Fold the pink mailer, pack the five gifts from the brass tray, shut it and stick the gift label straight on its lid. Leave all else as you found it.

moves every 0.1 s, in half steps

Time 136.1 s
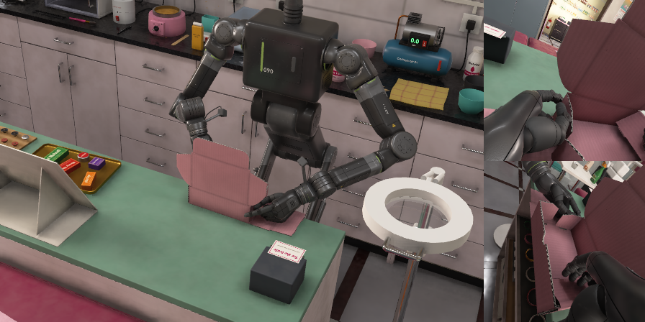C533 R489787674500600499552499415070t515504625i521589626m504589626r487589622l473590609e462774762 L526793641415544529533502594000t533422594i529392622m507460564r496462559l472464555e642761687

R488510482502460501500t500506500i500495500m500495500r500503500l500495501
R492510483502460501500t500503500m500495500r500502500l500495500 L493512511i500501501
R491512485502460499500t500505500i500495500m499500500l500496500
R491512487502462499500t500508500i500495500m500501500l500496500 Li500501500
R490512489500460500500t500510500i500493500l500496500 Li500501500
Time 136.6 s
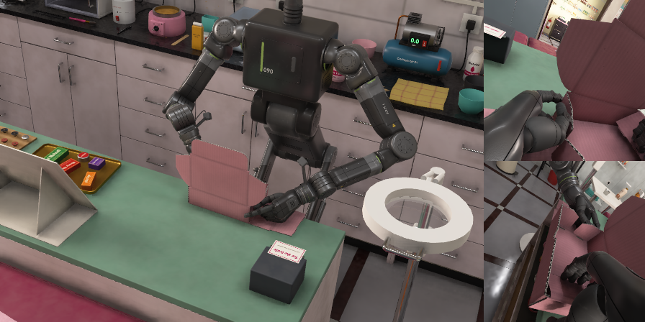C533 R488790671500600500578500438058t515512625i521582626m504587625r487592622l473583609e457769755 L526793641415544529533502594000t533422594i529389621m507460564r496462559l472464555e642761687

R490510489500460500500t500509500i500501500l500496500 Ll495499502
R488508491500464500500t500502500i500497500m500498500r500499500l500499500 Li500503501
R487508493502476501500
R487506494502488501500t500502499i500493500m500494500l500498500
R489504495t500504499r500499500l500496500
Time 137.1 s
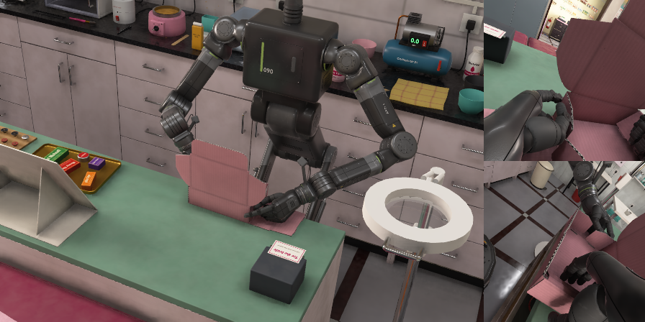C533 R485791670500600501590500457049t515518624i521580626m504584625r487591622l473580609e454766749 L526793640415544529533502594000t533422594i529390621m507460564r497462559l472464555e642761687

R489502493i500493499m500495499l500496500 Ll495499503
R489500495t500503499i500493499m500496499l500496500
R489500495t500503499i500493499r500499500l500497500
R490498497m500498501l500497500
R490498497t500502500i499494499m500498500 Li501503501
